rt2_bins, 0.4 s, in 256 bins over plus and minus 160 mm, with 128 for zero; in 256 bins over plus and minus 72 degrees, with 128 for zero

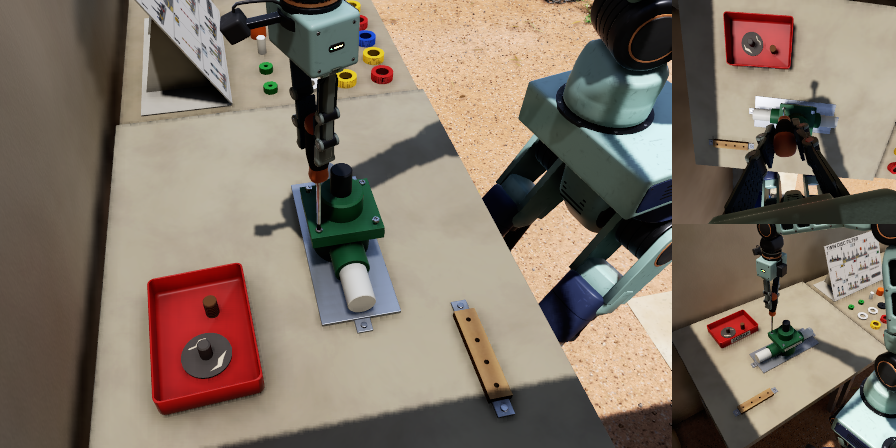R 524 -4 261, 0 0 -100, 17 -99 0, 28. Base. Camera 726 516 717, -27 -62 -74, -92 40 1

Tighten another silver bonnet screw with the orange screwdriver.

0 128 127 128 128 128 63 255 128 128 128
